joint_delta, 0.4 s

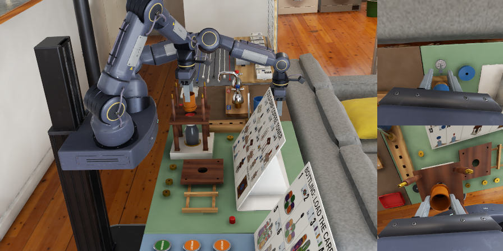R joints -45 41 9 105 -23 54 77, 310 92 241, 0 0 -100, -14 -99 0, 47. L joints 8 78 7 31 -29 72 -5, 684 253 85, -1 0 -100, -14 -99 0, 35. Torso joints 585. Base. Camera 474 -1479 933, -10 88 -46, 99 7 -7

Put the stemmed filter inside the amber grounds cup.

R501501499503499495501490 B500500500
